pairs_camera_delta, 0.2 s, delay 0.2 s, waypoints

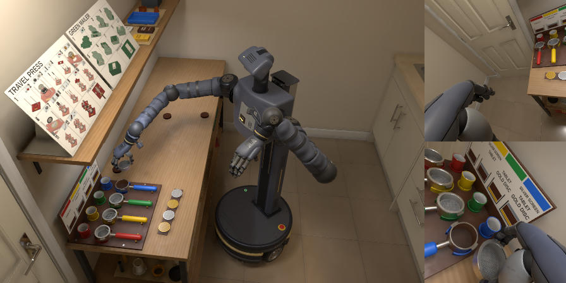R -472 125 1872, 2 75 66, -88 33 -35, 58, tips 15 8 124, 24 82 125, 7 81 126, -10 43 56, -22 41 51. L 122 91 1341, 1 75 66, 83 -37 41, 96, tips 15 12 123, 21 -106 124, 4 -106 125, -13 -107 122, -28 -104 102. Base. Camera 1440, -1 -75 -66

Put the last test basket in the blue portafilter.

R: position x=-6 y=+59 z=-44 rotation rx=+0.0 ry=-3.3 rz=-2.4 grip=-14 thumb thumb_x=+0 thumb_y=+14 thumb_z=-1 index index_x=-1 index_y=-6 index_z=+0 middle middle_x=+0 middle_y=-8 middle_z=-2 ring ring_x=+1 ring_y=-1 ring_z=+0 little little_x=+1 little_y=-2 little_z=+2 | L: position x=-1 y=+0 z=+0 | base forward=+0 left=+0 turn_left=+0.0
